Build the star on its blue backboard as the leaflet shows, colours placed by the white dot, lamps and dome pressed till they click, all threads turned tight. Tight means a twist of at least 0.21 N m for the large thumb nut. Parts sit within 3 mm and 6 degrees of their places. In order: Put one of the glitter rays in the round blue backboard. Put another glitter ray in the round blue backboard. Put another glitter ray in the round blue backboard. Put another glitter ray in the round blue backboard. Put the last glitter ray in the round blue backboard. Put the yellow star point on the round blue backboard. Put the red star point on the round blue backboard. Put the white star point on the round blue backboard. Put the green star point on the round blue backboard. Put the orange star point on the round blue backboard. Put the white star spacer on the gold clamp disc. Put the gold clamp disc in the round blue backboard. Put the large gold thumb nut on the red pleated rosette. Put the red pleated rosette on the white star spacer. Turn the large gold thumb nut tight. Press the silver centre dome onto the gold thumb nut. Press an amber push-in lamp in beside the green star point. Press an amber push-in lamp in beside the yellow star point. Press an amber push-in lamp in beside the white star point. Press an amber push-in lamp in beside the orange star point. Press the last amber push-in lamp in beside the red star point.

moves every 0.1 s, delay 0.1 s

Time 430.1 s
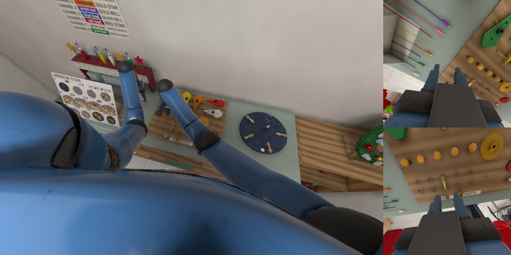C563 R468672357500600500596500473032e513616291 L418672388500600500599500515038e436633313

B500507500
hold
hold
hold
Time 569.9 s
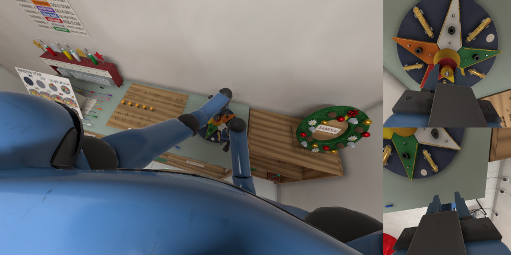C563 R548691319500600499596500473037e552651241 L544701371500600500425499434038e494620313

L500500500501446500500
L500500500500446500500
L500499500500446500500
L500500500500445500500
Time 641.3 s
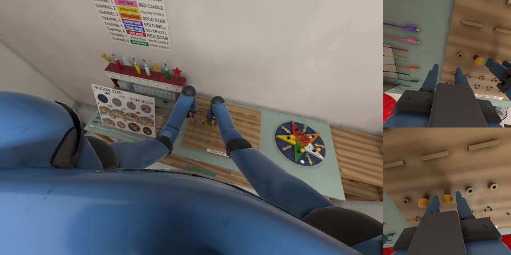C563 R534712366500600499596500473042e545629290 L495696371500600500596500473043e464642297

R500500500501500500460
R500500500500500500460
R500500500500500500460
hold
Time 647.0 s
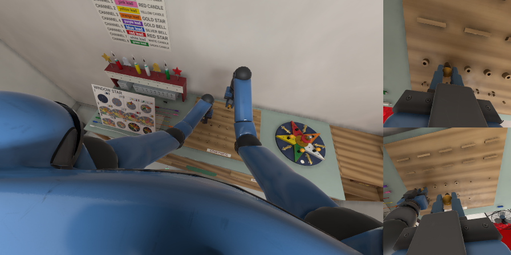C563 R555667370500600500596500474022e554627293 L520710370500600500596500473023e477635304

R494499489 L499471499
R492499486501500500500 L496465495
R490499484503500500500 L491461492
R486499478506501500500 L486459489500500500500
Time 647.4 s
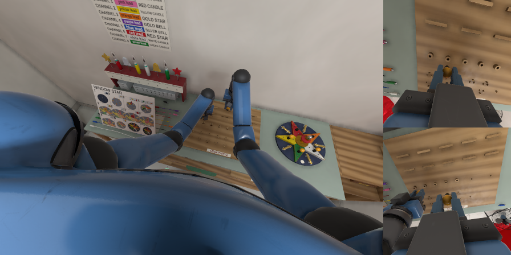C563 R552666366500600502596500473022e553630289 L519696368500600500596500473023e476637302

R482498472509501501500 L483459487
R480497467509500501500 L484465486
R480498467508500501500 L487472488500500500500
R485499475505500501500 L490478492502500499500
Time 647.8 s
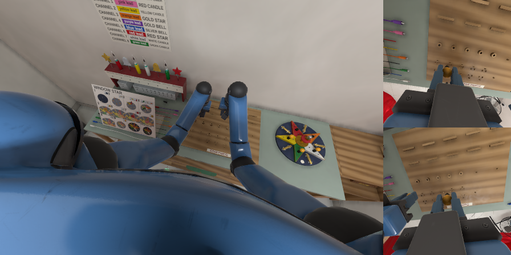C563 R544665353500599515596504473022e550640275 L512680363500600501596500473023e472641297

R491500485502500501500 L492481495505500497500
R496500494501500501500 L492479496508500495500
L492476496510500494500
L493479496509500495500
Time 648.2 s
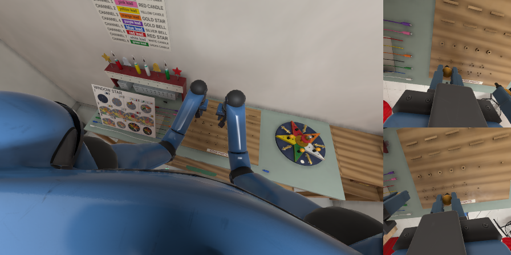C563 R540665347498598519596507473022e549645266 L508669360508599513596496473023e467644290

L495486497505500497500
L497494498502500499500
hold
hold
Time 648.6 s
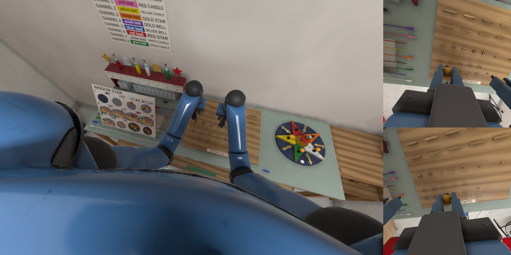C563 R541665347498598519596507473022e549644266 L506665360510598518596495472023e465645289

hold
hold
B500497500
B500492500
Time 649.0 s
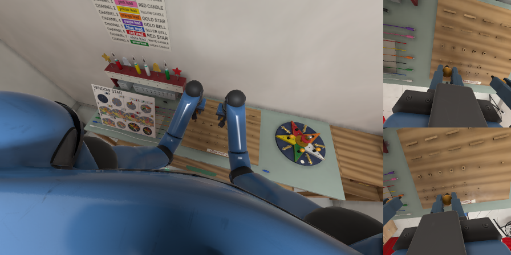C563 R541665347498598519596507473022e549644266 L507665360510598517596495472023e465645288

B501486500
B501480500
B501474500
B501469500
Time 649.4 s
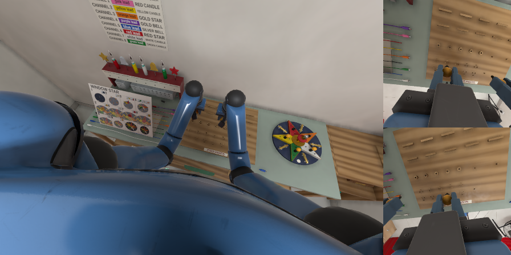C563 R541665347498598519596507473022e549644266 L507665359510598517596495472023e465645289

L502499499 B502464500
B502459500
B502455500
B502452500
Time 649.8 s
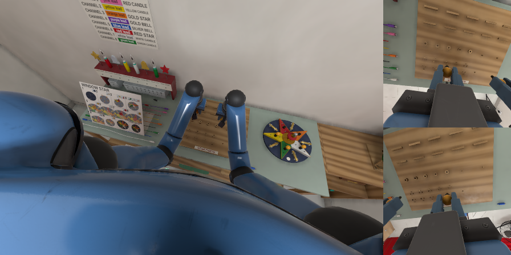C563 R541665347498598519596507473022e547644266 L507665360510598517596495472023e463645289

B502448499
B502444499
B503441500
B503439500
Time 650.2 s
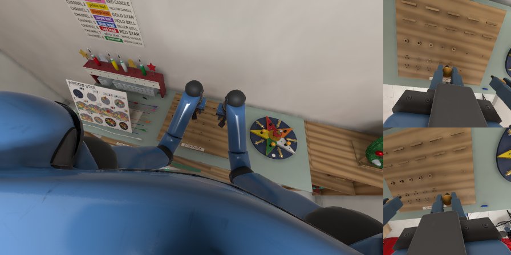C563 R541665347498598519596507473022e546644266 L507665360510598517596495472023e462645289

B503437500
B503436500
B503435500
B503435500
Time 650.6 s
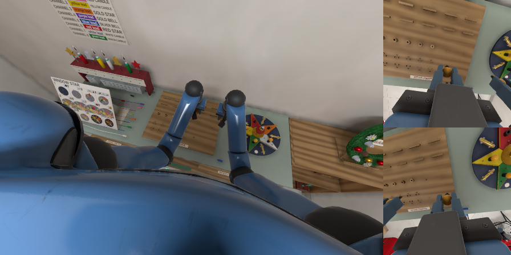C563 R541665347498598519596507473022e546644267 L507665360510598517596495472023e462645289

B503435500
B503436500
B502437500
B502439499
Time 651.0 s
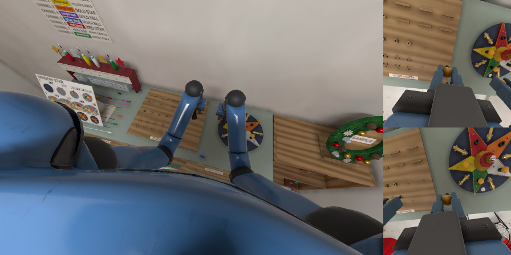C563 R540665347498598519596507473022e549644266 L507665360510598517596495472023e465645288

B503442499
B503444500
B502447500
B502451500
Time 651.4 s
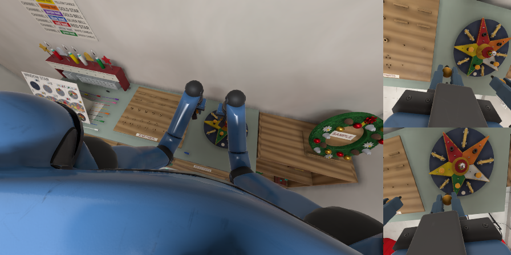C563 R540665347498598519596507473022e546644267 L507665360510598517596495472023e462645289

B502456500
B502460500
B502465500
B501469500
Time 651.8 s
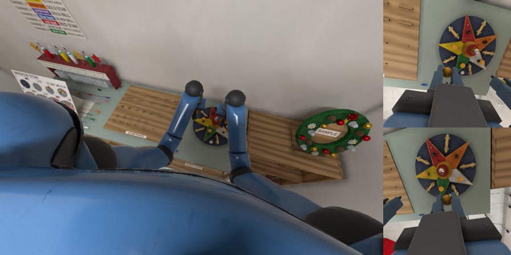C563 R540665347498598519596507473022e547644266 L506665360510598517596495472023e463645289

B501475500
B501480500
B501486500
B500492500
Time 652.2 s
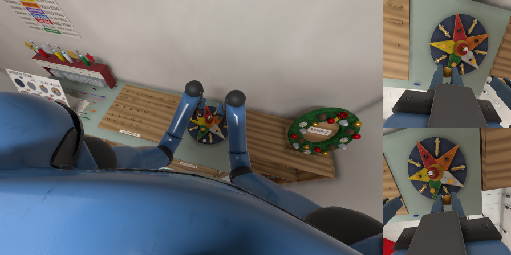C563 R540665347498598519596507473022e548644266 L506665360510598517596495472023e464645289

hold
hold
hold
hold
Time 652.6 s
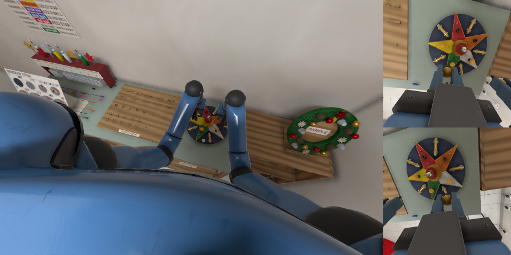C563 R541665347498598519596507473022e549644266 L507665360510598517596495472023e465645288

hold
hold
hold
hold
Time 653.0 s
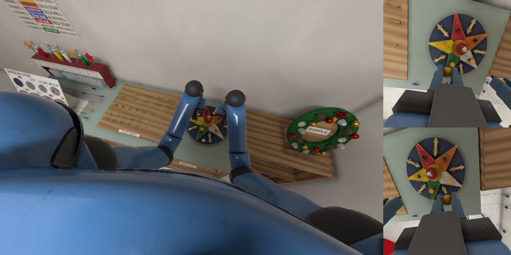C563 R540665347498598519596507473022e549644266 L506665360510598517596495472023e465645288

hold
R499501500 L499501500
R500506500e500506500 L500506500e500506500
R501514499e500515500 L501514500e500515500
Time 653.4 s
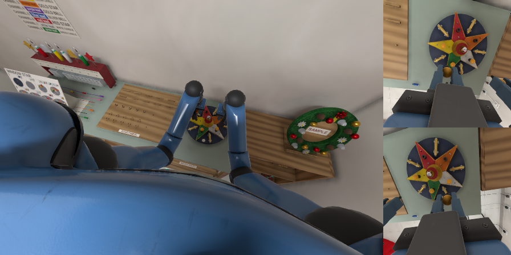C563 R541666347498598519596507473022e549644266 L507665360510598517596495472023e465645288

R501521499e500521500 L501521499e500521500
R500524500e500522499 L500524500e499522499
R499525500e500521498 L499525500e499521498
R499522500e500520499 L499521500e499520499
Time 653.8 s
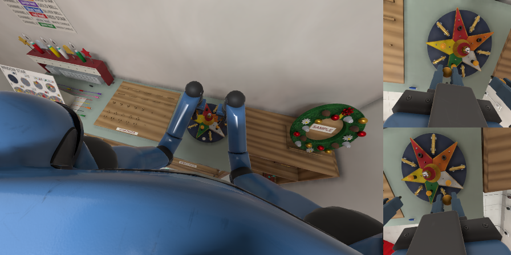C563 R541667347498598519596507473022e549644265 L507667360510598517596495472023e465644288

R500518500e500520501 L500518499e500520500
R500513500e500519503 L500513500e502519503
Re500511503 L500506500e501511502
hold
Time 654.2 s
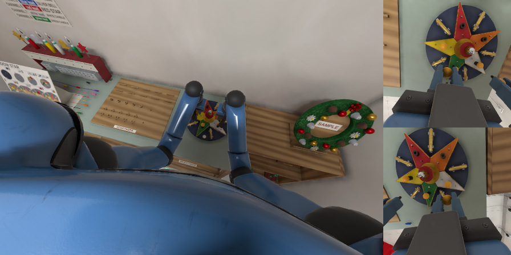C563 R540665347498598519596507473022e549644266 L506665360510598517596495472023e465645288

hold
hold
hold
R502501505499500500500 L501500505499500500500
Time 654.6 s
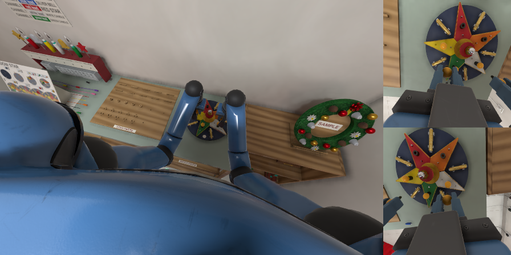C563 R540665347498598519596507473022e549644266 L507665360510598517596495472023e465645289

R504501513498500500500 L503501511498500501500
R506501524496500500500 L505501521497500502500
R508502534493500499500 L506502529495499503500
R511503542492499499500 L506502532493499504500
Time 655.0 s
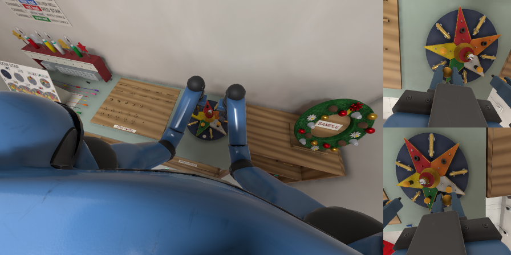C563 R542666355498599514596505473022e549642273 L508666367508599514596496473023e468643294

R512504545492499499500 L505502531492500505500
R510511539493500499500 L504501522494500504500
R508519530495500499500 L502500512497499502500
R504529516498500500500 L501499505499500501500
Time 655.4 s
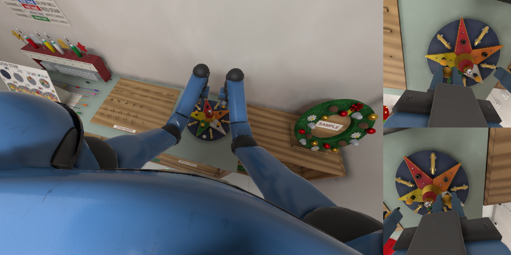C563 R547670372500600501596500473022e550628291 L510667377501600503596499474023e474634307

R501533505500500500500 L500499500
R500528500 L500499499500500500500
R500518500
R500509500
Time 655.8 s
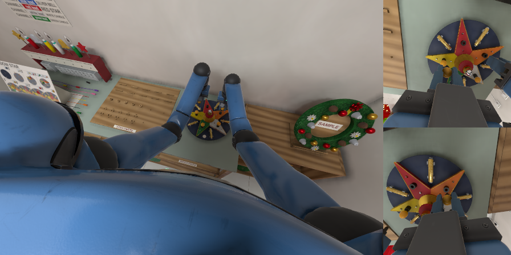C563 R548682376500600499596500474022e551624297 L510666379501600502596500474023e475632310

hold
hold
hold
hold
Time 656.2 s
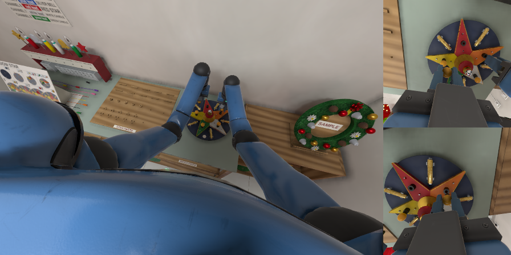C563 R548684376500600500596500474022e551624296 L510667379501600502596500474023e475632310

hold
hold
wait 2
R499504500
R498507500
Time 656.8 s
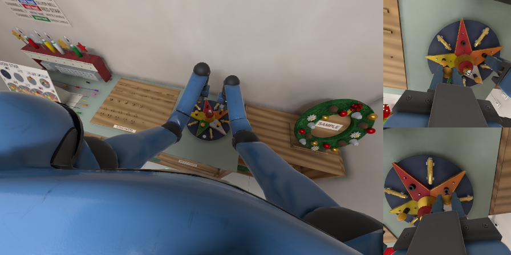C563 R548684376500600500596500474022e551624296 L510667379501600502596500474023e475632310

R498508501
R499509501
R500510500
R500511499
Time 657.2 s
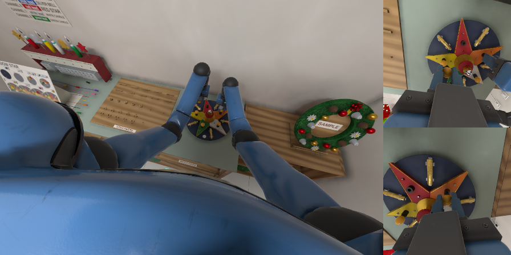C563 R547688376500600500596500474022e550624297 L510667379501600502596500474023e475632310

R500511500
R500513499
R500513499
hold
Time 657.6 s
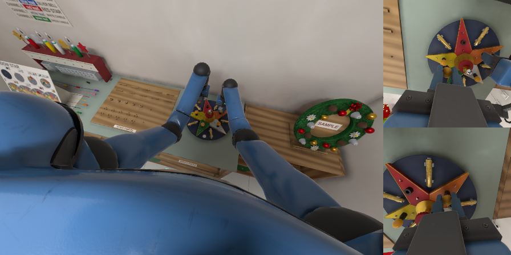C563 R548690378500600500596500474022e551623299 L510666379501600503596500474023e475632311

hold
R500513499499500500500
hold
hold
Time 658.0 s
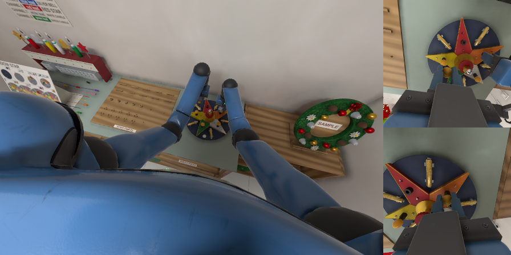C563 R548690378500600500596500474022e551623299 L510666379501600502596500474023e475633311

R500509499
R500506499
R500502499
R499499499
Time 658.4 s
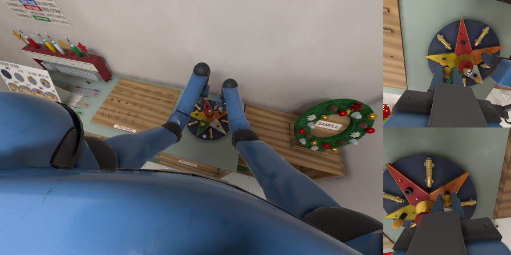C563 R548690377500600500596500474022e550623298 L510666379501600502596500474023e475632310

hold
R499498500
hold
hold
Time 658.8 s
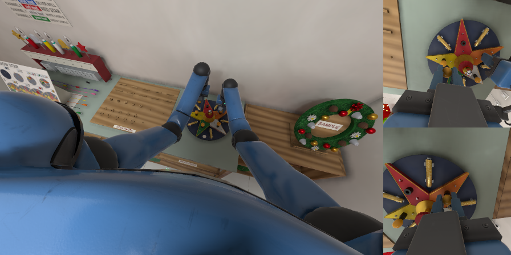C563 R547689376500600500596500474022e550623297 L510666378501600502596500474023e474632310

R500498500499500500515
hold
hold
hold
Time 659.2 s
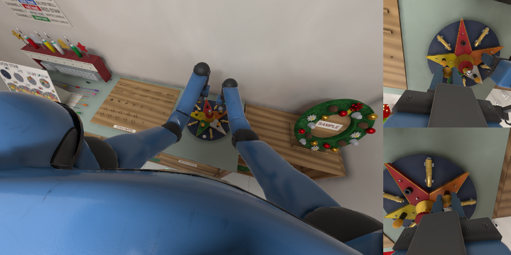C563 R547689376500600499596499474022e550623297 L510666378501600502596500474023e474632310

hold
hold
R500500499
R500496499
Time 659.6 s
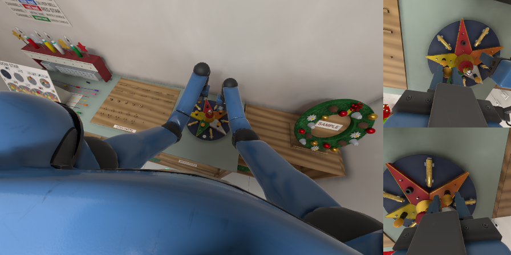C563 R547689376500600499596499474037e550623297 L510667379501600502596500474023e475632310

R500489499
R500479500
R500471500 L501499500
R505470498 L505499503
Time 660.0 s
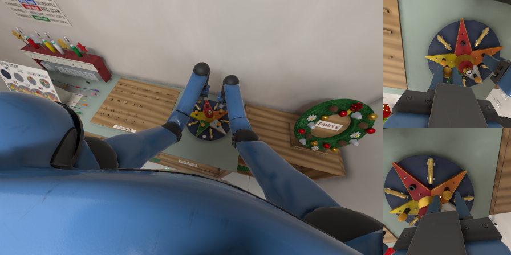C563 R547682376500600499596499474037e550623297 L510667379501600502596500474023e475632310

R511475496500500500500 L510500507
R520484495 L520501515499500500500
R527491494500500500500 L529503521498499500500
R523496494 L530510521
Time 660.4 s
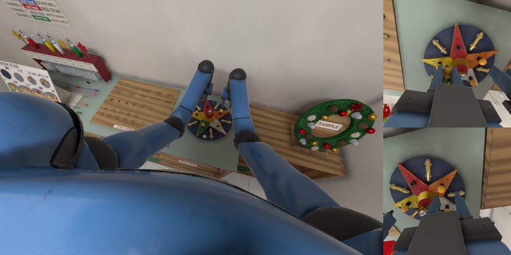C563 R554673375500600499596500474037e553624296 L517667384501600501597499474023e478628314

R515499496 L524519518
R506500498 L514528510500500500500
R501499499 L504533503
L500528500
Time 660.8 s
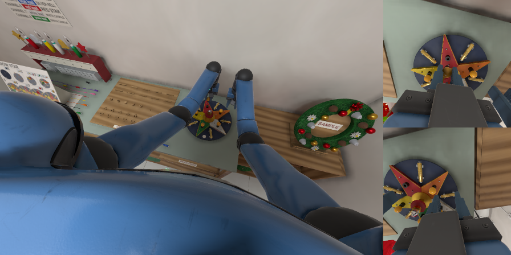C563 R559672373500600499596500474037e555626294 L525677390500600499597500475023e484618321

L499518500
L500508500
hold
hold
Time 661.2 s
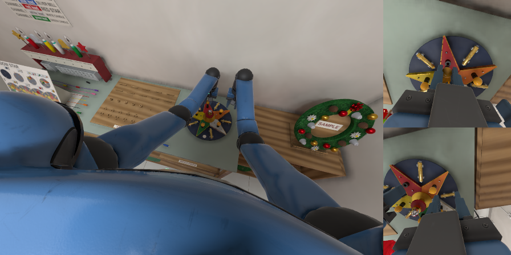C563 R559672373500600499596500474037e556626295 L526684390500600500597500475023e485617321

hold
hold
hold
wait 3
L501503500
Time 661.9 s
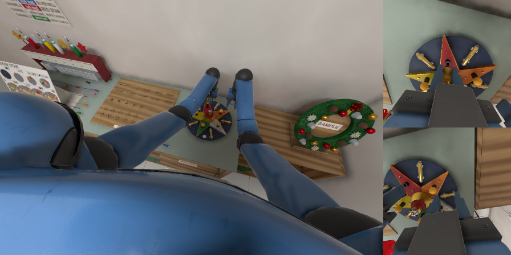C563 R559672373500600499596500474037e556626295 L526684390500600500597500475023e485618321

L502507500
L501509500
L501509500
L500509500
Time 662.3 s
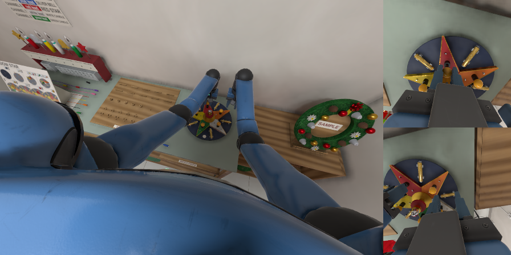C563 R559672373500600499596500474037e556626295 L526687390500600499597500475023e486616322

L500510500
L500511499
L500512499
L499513499
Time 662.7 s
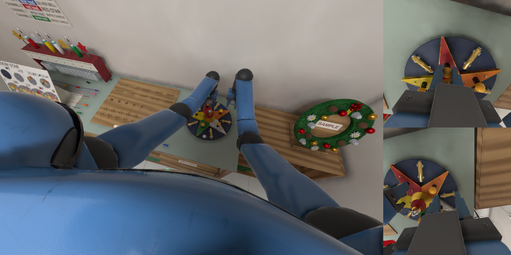C563 R559672373500600500596500474037e556626295 L527689391500600500597500475023e486615324

hold
L499512499499500500500
hold
hold
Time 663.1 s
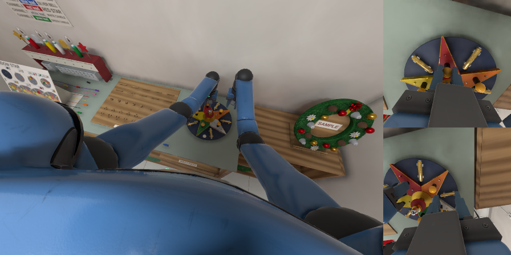C563 R559672374500600500596500474037e556626296 L527690391501600500597499475023e486615324

L500509499
L500505499
L500502499
L500499499
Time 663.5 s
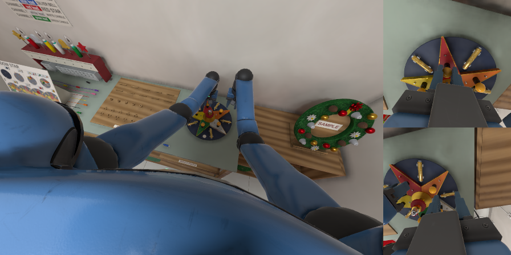C563 R559672373500600499596500474037e556626295 L526689390501600500597499475023e486616323

L500498500
hold
L500498500
hold
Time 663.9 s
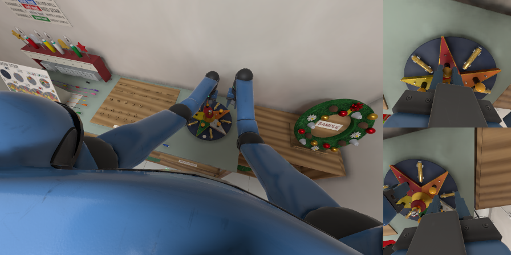C563 R559672373500600499596500474037e556626295 L526689390501600499597499475023e486616322

hold
R500496497 L500498500500500500515
R499491494 L500497500
R497485491501500500500 L500493500
R497481489 L500489499
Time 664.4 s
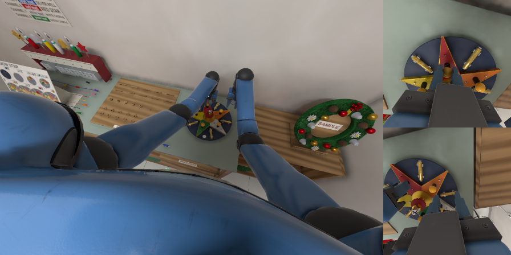C563 R559670372500600499596500474037e555626294 L526689390501600500597499475029e485616322

R497481491503500500500 L499481496
R498485494505500500500 L498472495
R499489495506500500500 L497464492
R499491497505500500500 L497460489
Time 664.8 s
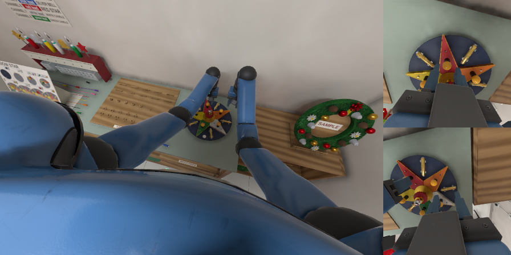C563 R558662368500600505596501474037e555630290 L526680389501600500597499475038e484619320

R499495498503500500500 L497463489
L498469491500500501500
L498478494
L499487496
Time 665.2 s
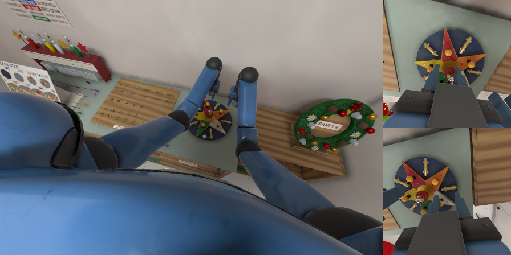C563 R558660368500600510596502474037e555632288 L525664385501600501597499475038e484622318

hold
L500498499
hold
hold
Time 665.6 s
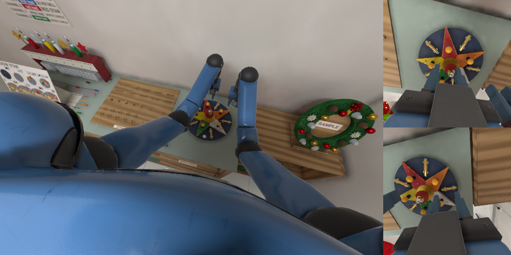C563 R558660368500600510596502474037e555632288 L524661384500600500597500475038e484622318

hold
hold
hold
hold
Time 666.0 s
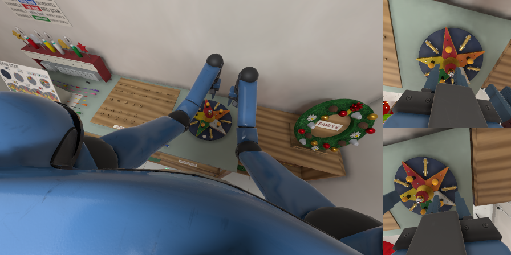C563 R558660368500600510596502474037e555632288 L524661384500600500597500475038e484622318

hold
hold
hold
hold
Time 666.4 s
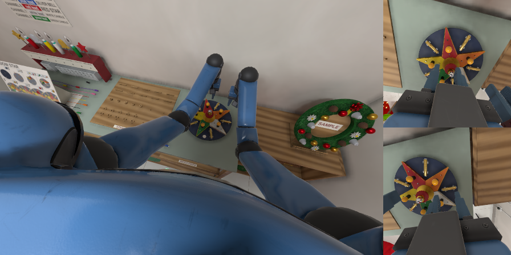C563 R558660368500600510596502474037e555632288 L524661384500600500597500475038e484622318

done
